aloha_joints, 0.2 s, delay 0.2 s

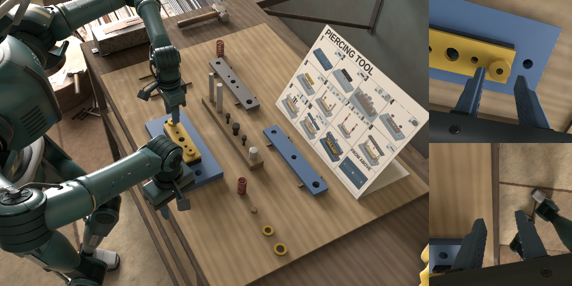R joints 120 39 -125 102 -70 72 99, 466 -197 144, 1 0 -100, -72 -69 0, 35. L joints 98 41 -101 110 -86 83 -79, 422 145 110, 0 0 -100, -52 85 0, 35. Torso joints 426. Base. Camera 605 -768 1065, -4 65 -76, 100 6 -1
[1.715, 0.708, -1.757, 1.927, -1.501, 1.448, -1.385, 0.32, 2.094, 0.686, -2.174, 1.773, -1.221, 1.260, 1.720, 0.32, 0.426, 0.000, 0.000, 0.000]

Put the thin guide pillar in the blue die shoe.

[1.784, 0.770, -1.719, 1.826, -1.424, 1.534, -1.104, 0.27, 2.094, 0.687, -2.174, 1.774, -1.222, 1.260, 1.720, 0.32, 0.426, 0.000, 0.000, 0.000]
